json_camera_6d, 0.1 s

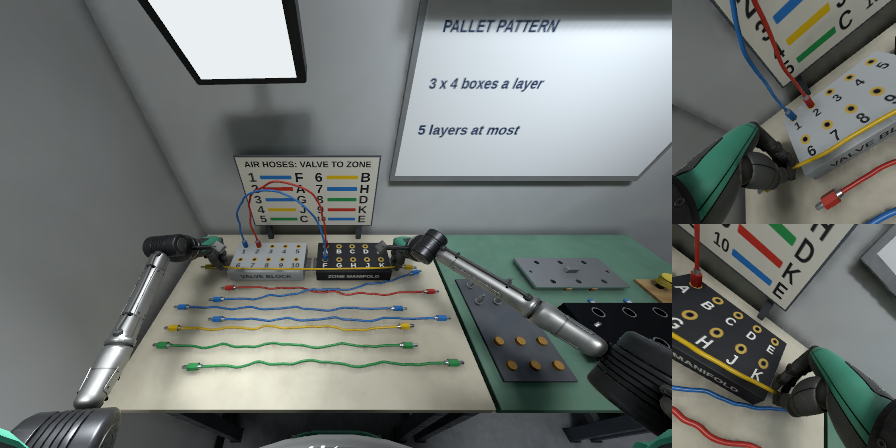R 192 126 708, -1 75 66, 1 -66 75, 1, tips 15 36 126, 24 51 126, 6 53 126, -10 43 56, -22 42 51. L -359 125 705, 2 75 67, 1 67 -75, 0, tips 15 -36 126, 24 -51 126, 7 -52 126, -10 -43 56, -22 -42 51. Base. Head 0 40. Camera 617, 0 -76 -65
{"right": {"position": [0.192, 0.126, 0.708], "rotation": [-1.000, -0.020, 0.001, 0.014, -0.664, 0.747], "gripper": 0.001, "thumb": [0.015, 0.036, 0.126], "index": [0.024, 0.051, 0.126], "middle": [0.006, 0.053, 0.126], "ring": [-0.010, 0.043, 0.056], "little": [-0.022, 0.042, 0.051]}, "left": {"position": [-0.359, 0.125, 0.705], "rotation": [1.000, -0.016, -0.005, 0.007, 0.666, -0.746], "gripper": 0.000, "thumb": [0.015, -0.036, 0.126], "index": [0.024, -0.051, 0.126], "middle": [0.007, -0.052, 0.126], "ring": [-0.010, -0.043, 0.056], "little": [-0.022, -0.042, 0.051]}, "base": [0.000, 0.000, 0.000], "head": [0.001, 0.699]}

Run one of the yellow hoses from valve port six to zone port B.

{"right": {"position": [0.192, 0.126, 0.708], "rotation": [-1.000, -0.019, 0.002, 0.014, -0.664, 0.748], "gripper": 0.021, "thumb": [0.015, 0.027, 0.125], "index": [0.024, 0.067, 0.126], "middle": [0.006, 0.068, 0.126], "ring": [-0.010, 0.041, 0.063], "little": [-0.021, 0.040, 0.057]}, "left": {"position": [-0.360, 0.124, 0.705], "rotation": [1.000, -0.016, -0.005, 0.007, 0.665, -0.746], "gripper": 0.021, "thumb": [0.015, -0.026, 0.124], "index": [0.024, -0.067, 0.126], "middle": [0.007, -0.068, 0.125], "ring": [-0.010, -0.040, 0.064], "little": [-0.021, -0.040, 0.057]}, "base": [0.000, 0.000, 0.000], "head": [0.001, 0.699]}
